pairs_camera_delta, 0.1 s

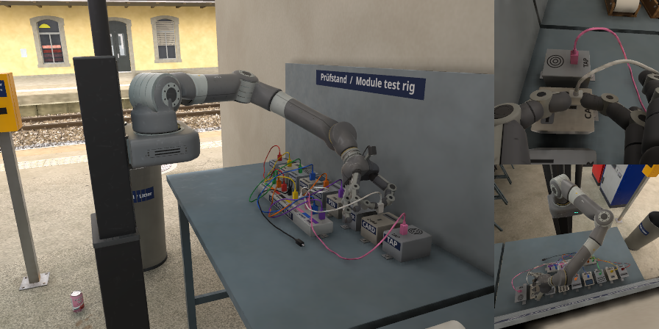R 382 121 1142, 27 77 -58, -95 10 -31, 11, tips 0 -19 157, 30 94 177, 0 15 161, -30 94 176. Base. Camera 554, -3 -96 -28

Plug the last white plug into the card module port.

position x=+0 y=+7 z=+3 rotation rx=+0.3 ry=+0.1 rz=-0.4 grip=-11 thumb thumb_x=+0 thumb_y=+20 thumb_z=-12 index index_x=+0 index_y=+0 index_z=+0 middle middle_x=+0 middle_y=-34 middle_z=-24 ring ring_x=+0 ring_y=-1 ring_z=+0 | base forward=+0 left=+0 turn_left=+0.0
